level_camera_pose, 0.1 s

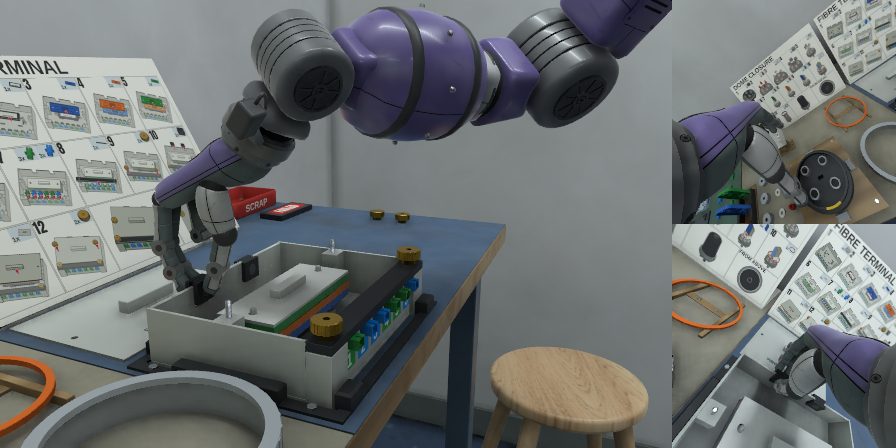R -131 189 526, -1 100 1, -91 -1 42, 10, tips 15 34 124, 24 59 125, 6 59 125, -10 43 55. L -212 -10 151, 0 100 0, 91 0 -42, 96, tips 15 12 123, 21 -106 124, 4 -106 125, -13 -107 122. Base. Camera 245, 0 25 97, 100 1 0
R467547382499600501409499542010t500500500i500500500m500500500r500500500 L447497288500600500591500458096t500500500i500500500m500500500r500500500 B500500500

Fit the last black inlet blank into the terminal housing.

R467548382499600501409498542000t500510497i499496499m500496498r500499501
